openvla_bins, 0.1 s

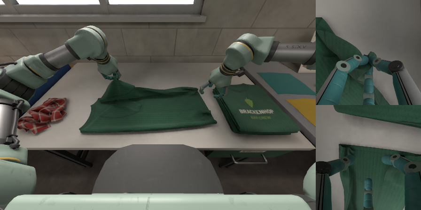R 273 -75 554, 0 42 91, -34 85 -40, 60, tips 0 -38 147, 33 19 147, -33 19 147. L -239 -158 582, -8 23 97, -15 -96 22, 2, tips 0 9 147, 8 -3 147, -7 -3 147. Base. Head 0 49. Camera 1300, 0 -66 -75

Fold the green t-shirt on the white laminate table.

128 128 128 128 128 128 108 128 128 128 128 128 128 128 128 128 128 128 128 128 128 128 89 128 128 128 128 128 128 128 128 128 128 128 128 128 128
